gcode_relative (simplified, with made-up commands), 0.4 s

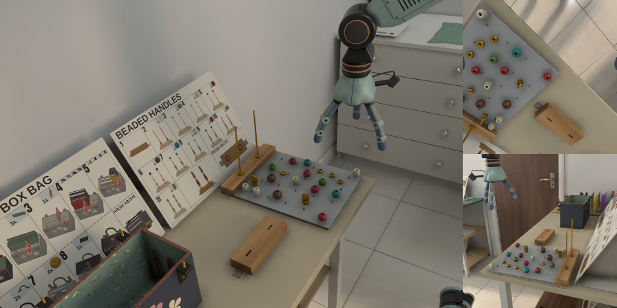R 418 2 1053, 1 0 -100, 0 100 0, 142, tips 0 -82 147, 71 41 147, -71 41 147. Base. Camera 318 897 1610, 35 -75 -56, -93 -35 -10

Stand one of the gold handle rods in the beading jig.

M100 (base) 76.1 -7.4 -0.1
